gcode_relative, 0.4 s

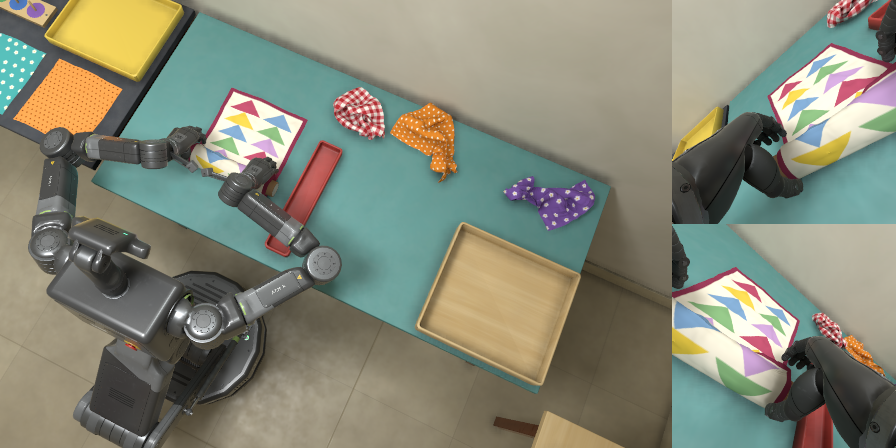R 508 -105 77, 1 0 -100, 100 1 1, 71, tips 15 4 125, 21 90 125, 4 90 125, -13 90 122, -27 92 108. L 504 111 76, 1 0 -100, -100 -1 -1, 71, tips 15 -4 124, 21 -90 125, 3 -90 125, -12 -90 122, -27 -92 108. Base. Camera 71 -559 1626, 25 11 -96, 43 -90 1

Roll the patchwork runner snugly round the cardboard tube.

T1 G91 G1 X-8.6 Y-0.3 Z-5.9 A0.4 B-3.3 C0.0 S77.5
T1 M100 (thumb) 0.0 -1.1 0.0
T1 M100 (index) 0.1 2.0 0.0
T1 M100 (middle) 0.0 1.5 0.0
T1 M100 (ring) 0.0 2.0 0.0
T1 M100 (little) -0.3 1.6 -0.6
T2 G91 G1 X-6.3 Y1.2 Z-4.7 A0.0 B-3.5 C0.0 S77.0
T2 M100 (thumb) 0.3 2.4 0.0
T2 M100 (index) 0.1 -3.0 0.0
T2 M100 (middle) 0.2 -2.0 0.0
T2 M100 (ring) -0.1 -3.0 0.0
T2 M100 (little) 0.1 -1.6 -1.0
